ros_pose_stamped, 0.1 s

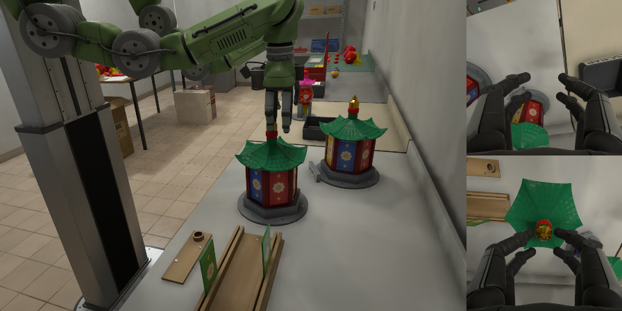R 574 -13 228, 0 0 -100, -9 100 0, 31, tips 18 -23 147, 18 24 147, -18 23 147, -18 -23 147. L 534 325 180, 7 -2 -100, 26 97 0, 44, tips 18 30 147, 18 -30 146, -18 -30 147, -18 30 147. Base. Camera 704 -679 473, -32 84 -43, 94 33 -6
right_pose: {position: {x: 0.5741, y: -0.0126, z: 0.2284}, orientation: {x: 0.044, y: -0.999, z: -0.002, w: 0.001}}
right_gripper: {position: 0.0306}
right_thumb: {thumb_x: 0.0180, thumb_y: -0.0231, thumb_z: 0.1469}
right_index: {index_x: 0.0184, index_y: 0.0235, index_z: 0.1469}
right_middle: {middle_x: -0.0184, middle_y: 0.0231, middle_z: 0.1466}
right_ring: {ring_x: -0.0184, ring_y: -0.0229, ring_z: 0.1468}
left_pose: {position: {x: 0.5344, y: 0.3253, z: 0.1803}, orientation: {x: 0.129, y: 0.991, z: -0.005, w: 0.035}}
left_gripper: {position: 0.0436}
left_thumb: {thumb_x: 0.0184, thumb_y: 0.0298, thumb_z: 0.1469}
left_index: {index_x: 0.0184, index_y: -0.0298, index_z: 0.1462}
left_middle: {middle_x: -0.0184, middle_y: -0.0297, middle_z: 0.1471}
left_ring: {ring_x: -0.0184, ring_y: 0.0296, ring_z: 0.1468}
base: {forward: 0.0000, left: 0.0000, turn_left: 0.000}

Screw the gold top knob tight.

right_pose: {position: {x: 0.5710, y: -0.0042, z: 0.2286}, orientation: {x: 0.276, y: -0.961, z: -0.001, w: 0.002}}
right_gripper: {position: 0.0303}
right_thumb: {thumb_x: 0.0180, thumb_y: -0.0229, thumb_z: 0.1469}
right_index: {index_x: 0.0184, index_y: 0.0233, index_z: 0.1469}
right_middle: {middle_x: -0.0184, middle_y: 0.0224, middle_z: 0.1462}
right_ring: {ring_x: -0.0184, ring_y: -0.0224, ring_z: 0.1460}
left_pose: {position: {x: 0.5343, y: 0.3254, z: 0.1804}, orientation: {x: 0.129, y: 0.991, z: -0.005, w: 0.035}}
left_gripper: {position: 0.0441}
left_index: {index_x: 0.0184, index_y: -0.0301, index_z: 0.1463}
left_middle: {middle_x: -0.0184, middle_y: -0.0301, middle_z: 0.1463}
left_ring: {ring_x: -0.0184, ring_y: 0.0300, ring_z: 0.1472}
base: {forward: 0.0000, left: 0.0002, turn_left: 0.000}
